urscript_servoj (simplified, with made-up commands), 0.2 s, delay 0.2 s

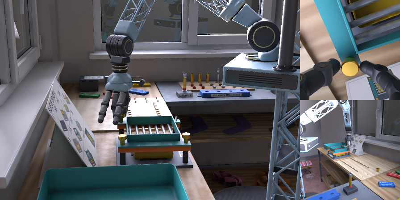R joints -12 51 44 106 -50 45 -12, 530 448 120, 0 0 -100, -9 100 0, 32, tips 0 -29 175, 30 124 157, 0 27 178, -30 125 157. Torso joints 513. Base. Camera -197 1829 627, 38 -88 -28, -92 -40 0
servoj([-0.2014, 0.8874, 0.7656, 1.8450, -0.8699, 0.7841, -0.2178])
rq_move(201)
set_thumb([0.000, -0.029, 0.175])
set_index([0.030, 0.124, 0.157])
set_middle([0.000, 0.027, 0.178])
set_ring([-0.030, 0.125, 0.157])
set_torso([0.513])
set_base([0.000, 0.000, 0.0000])

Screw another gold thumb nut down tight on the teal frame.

servoj([-0.2014, 0.8870, 0.7652, 1.8455, -0.8695, 0.7836, -0.2159])
rq_move(217)
set_thumb([0.000, -0.026, 0.175])
set_middle([0.000, 0.022, 0.178])
set_ring([-0.030, 0.124, 0.156])
